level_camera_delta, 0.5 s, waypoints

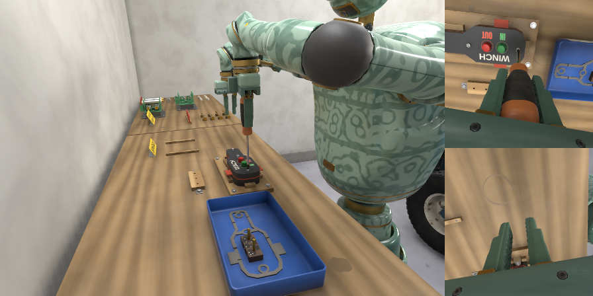R 22 227 1005, 1 100 0, 98 -1 21, 18. L 57 174 653, 1 100 0, 8 0 -100, 29. Base. Camera 375, -2 35 93, 100 5 0

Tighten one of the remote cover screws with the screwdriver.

R500500500 L500499501499367500471 B500500500
